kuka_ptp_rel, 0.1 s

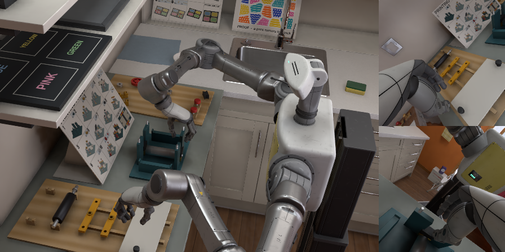R joints 83 49 -63 111 135 -104 -97, 466 -122 134, -3 1 -100, -100 -5 3, 33, tips 14 25 135, 25 74 135, 7 74 135, -12 75 131. L joints 18 93 -5 140 79 -66 41, 497 351 175, 0 0 -100, -95 32 0, 28, tips 16 -32 133, 25 -74 135, 6 -77 135, -11 -78 131. Torso joints 727. Base. Camera 222 1268 1235, 12 -79 -60, -98 -20 6

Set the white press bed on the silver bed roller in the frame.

R: PTP_REL {A1 1.04, A2 -0.06, A3 0.46, A4 -0.97, A5 1.16, A6 2.33, A7 4.42}
R: GRIP(35.5)
L: PTP_REL {A1 -1.82, A2 -1.11, A3 -0.03, A4 -1.67, A5 2.62, A6 2.03, A7 -8.54}
L: GRIP(24.8)
L: SET_thumb({thumb_x 0.5, thumb_y 1.8, thumb_z 0.7})
